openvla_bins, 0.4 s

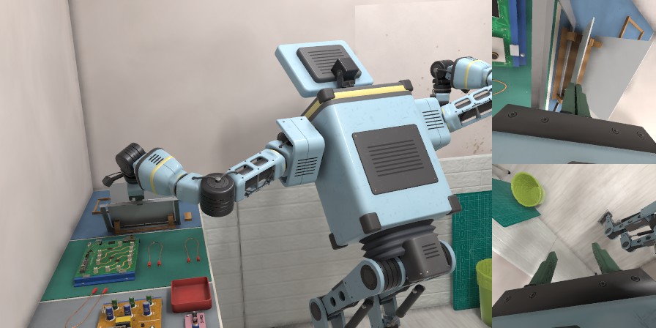R 761 -158 2052, 6 97 24, -33 24 -91, 67. L -351 120 1737, -3 67 74, -15 -74 66, 1. Base. Camera 1411, -6 -97 -24

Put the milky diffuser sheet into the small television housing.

128 128 128 128 128 128 156 128 117 119 128 128 128 0 128 128 128
